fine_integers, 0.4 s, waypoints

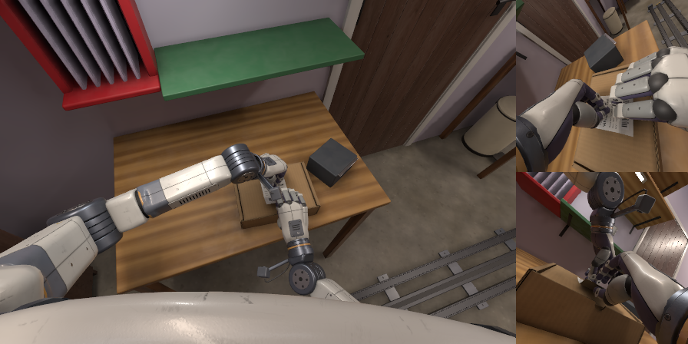R 447 -35 92, 83 24 -50, 49 10 87, 14, tips 15 32 124, 21 61 125, 4 61 125, -12 61 121, -27 63 109. L 502 -22 79, 1 0 -100, -71 70 -1, 0, tips 12 -45 122, 22 -47 124, 3 -52 125, -13 -51 122, -27 -53 109. Base. Head 3 57. Camera 118 4 732, 55 3 -84, 6 -100 0
44688,-3504,9184,14151,18168,10861,1441,1482,3161,12408,2064,6128,12547,403,6075,12522,-1198,6117,12139,-2737,6269,10925,50218,-2202,7871,-12067,28963,-100,0,1169,-4478,12236,2178,-4728,12418,335,-5170,12500,-1255,-5104,12171,-2731,-5275,10916,0,0,0,551,9934

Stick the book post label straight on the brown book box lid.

44782,-3517,9164,14161,18180,10851,1864,1478,2886,12417,2061,6178,12552,404,6156,12495,-1196,6208,12142,-2772,6431,10929,50141,-2020,7280,-12164,28953,11,0,1278,-4381,12228,2277,-5017,12518,342,-5212,12585,-1255,-5124,12171,-2734,-5295,10915,14,30,-9,549,9932
